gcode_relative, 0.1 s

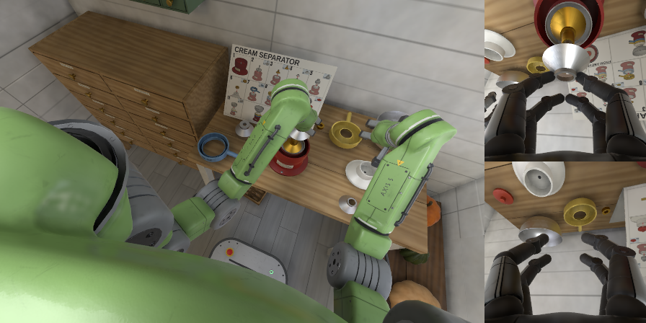R 599 -225 232, 63 -10 -77, 15 99 0, 47, tips 18 -31 146, 18 31 146, -18 31 147, -18 -31 147. L 565 8 230, 58 -19 -79, 31 95 0, 28, tips 18 22 147, 18 -22 147, -18 -8 143, -18 8 143. Base. Camera 93 26 734, 44 19 -88, 40 -92 0

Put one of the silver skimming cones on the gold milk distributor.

T1 G91 G1 X0.0 Y0.0 Z0.0 A0.0 B0.0 C0.0 S46.8
T2 G91 G1 X0.3 Y0.3 Z-0.4 A0.0 B0.0 C0.0 S13.2
